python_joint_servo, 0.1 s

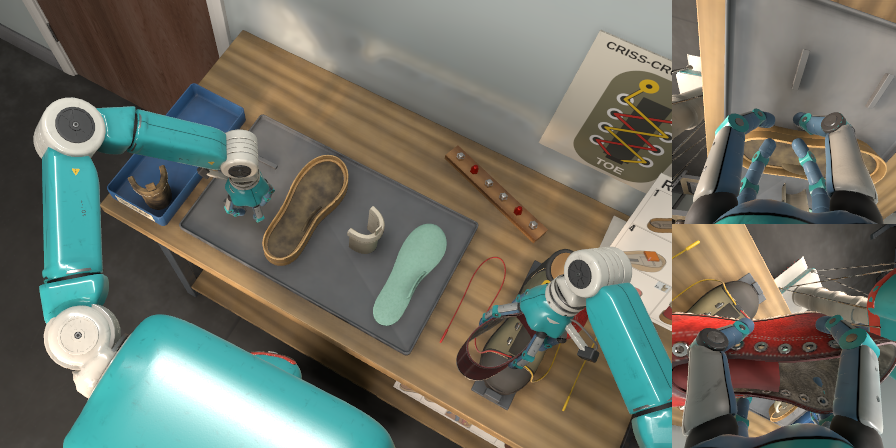R joints 91 82 -78 104 127 -96 -59, 377 -314 262, -31 21 -93, -16 95 27, 93, tips 0 -50 124, 52 0 123, 0 56 124, -62 0 125. L joints 100 60 -111 106 -79 59 114, 450 253 88, 0 0 -100, 57 82 0, 32, tips 0 23 123, 22 0 123, 0 -22 123, -22 0 123. Torso joints 428. Base. Camera -20 -167 1343, 37 18 -91, 45 -89 1
right.servo_j([1.593, 1.424, -1.353, 1.816, 2.220, -1.668, -1.025])
right.gripper.move(0.093)
right.move_thumb(0.000, -0.050, 0.124)
right.move_index(0.052, 0.000, 0.123)
right.move_middle(0.000, 0.056, 0.124)
right.move_ring(-0.062, 0.000, 0.125)
left.servo_j([1.740, 1.043, -1.935, 1.842, -1.378, 1.027, 1.987])
left.gripper.move(0.032)
left.move_thumb(0.000, 0.023, 0.123)
left.move_index(0.022, 0.000, 0.123)
left.move_middle(0.000, -0.022, 0.123)
left.move_ring(-0.022, 0.000, 0.123)
torso.move(0.428)
base.move(0.000, 0.000, 0.000)

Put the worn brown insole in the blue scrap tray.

right.servo_j([1.595, 1.423, -1.353, 1.816, 2.220, -1.669, -1.023])
right.gripper.move(0.078)
right.move_thumb(0.000, -0.025, 0.120)
right.move_index(0.007, 0.000, 0.111)
right.move_middle(0.000, 0.009, 0.115)
right.move_ring(-0.014, 0.000, 0.119)
left.move_index(0.023, 0.000, 0.123)
left.move_middle(0.000, -0.023, 0.123)
left.move_ring(-0.023, 0.000, 0.123)
base.move(0.005, 0.004, -0.102)
